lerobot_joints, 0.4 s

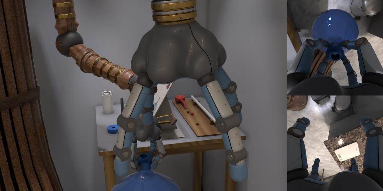R joints -29 63 60 50 -45 -92 5, 880 -113 385, 4 8 -100, 95 -31 1, 195, tips 0 -110 179, 109 0 179, 0 109 179, -109 0 179. L joints -30 -8 26 89 3 -81 -168, 472 245 26, 0 0 -100, 99 14 0, 55, tips 0 37 179, 37 -3 179, -2 -37 179, -38 0 179. Torso joints 644. Base. Camera 1125 -481 605, -63 71 -32, 75 65 -3
{"right_j1.pos": -29.0, "right_j2.pos": 62.8, "right_j3.pos": 60.1, "right_j4.pos": 50.4, "right_j5.pos": -45.4, "right_j6.pos": -91.6, "right_j7.pos": 5.2, "right_grip.pos": 100, "right_thumb_x.pos": 0.0, "right_thumb_y.pos": -109.6, "right_thumb_z.pos": 178.9, "right_index_x.pos": 109.4, "right_index_y.pos": 0.0, "right_index_z.pos": 179.0, "right_middle_x.pos": 0.0, "right_middle_y.pos": 109.4, "right_middle_z.pos": 179.0, "right_ring_x.pos": -109.4, "right_ring_y.pos": 0.0, "right_ring_z.pos": 179.0, "left_j1.pos": -29.9, "left_j2.pos": -8.2, "left_j3.pos": 25.5, "left_j4.pos": 88.8, "left_j5.pos": 3.4, "left_j6.pos": -81.1, "left_j7.pos": -167.9, "left_grip.pos": 28, "left_thumb_x.pos": 0.0, "left_thumb_y.pos": 37.4, "left_thumb_z.pos": 178.6, "left_index_x.pos": 36.8, "left_index_y.pos": -3.1, "left_index_z.pos": 179.1, "left_middle_x.pos": -2.2, "left_middle_y.pos": -37.4, "left_middle_z.pos": 179.5, "left_ring_x.pos": -37.9, "left_ring_y.pos": 0.5, "left_ring_z.pos": 179.1, "t1.pos": 643.6, "forward.pos": 0.0, "left.pos": 0.0, "turn_left.pos": 0.0}

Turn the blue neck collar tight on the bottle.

{"right_j1.pos": -29.0, "right_j2.pos": 62.8, "right_j3.pos": 60.1, "right_j4.pos": 50.5, "right_j5.pos": -45.4, "right_j6.pos": -91.7, "right_j7.pos": 5.1, "right_grip.pos": 100, "right_thumb_x.pos": 0.0, "right_thumb_y.pos": -109.6, "right_thumb_z.pos": 178.9, "right_index_x.pos": 109.4, "right_index_y.pos": 0.0, "right_index_z.pos": 179.0, "right_middle_x.pos": 0.0, "right_middle_y.pos": 109.4, "right_middle_z.pos": 179.0, "right_ring_x.pos": -109.4, "right_ring_y.pos": 0.0, "right_ring_z.pos": 179.0, "left_j1.pos": -26.9, "left_j2.pos": -7.8, "left_j3.pos": 23.2, "left_j4.pos": 88.4, "left_j5.pos": 3.1, "left_j6.pos": -81.0, "left_j7.pos": -140.8, "left_grip.pos": 34, "left_thumb_x.pos": 0.0, "left_thumb_y.pos": 41.9, "left_thumb_z.pos": 178.1, "left_index_x.pos": 43.8, "left_index_y.pos": -1.0, "left_index_z.pos": 178.8, "left_middle_x.pos": -0.9, "left_middle_y.pos": -44.1, "left_middle_z.pos": 178.2, "left_ring_x.pos": -43.6, "left_ring_y.pos": 0.7, "left_ring_z.pos": 178.5, "t1.pos": 643.5, "forward.pos": -0.2, "left.pos": 0.1, "turn_left.pos": 0.0}
